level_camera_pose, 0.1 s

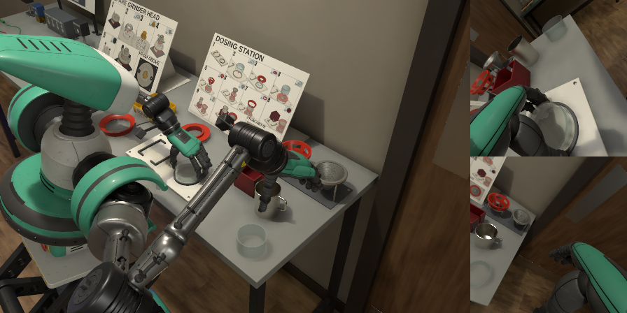R 99 652 665, 0 100 0, 78 0 62, 96, tips 15 -12 123, 21 106 124, 4 106 125, -13 107 122, -28 104 102. L -148 924 1041, 0 100 1, -86 -1 50, 81, tips 15 0 124, 21 -95 125, 4 -96 125, -13 -91 121, -28 -103 103. Base. Camera 957, 0 64 77, 100 0 0
R525663416500600500578500562096t500500500i500500500m500500500r500500500l500500500 L463731510500600501414499550081t500500500i500500500m500500500r500500500l500500500 B500500500

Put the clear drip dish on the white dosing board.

L463731510500600501414499550088t500506500i500494500m500494500r500492500l500499500
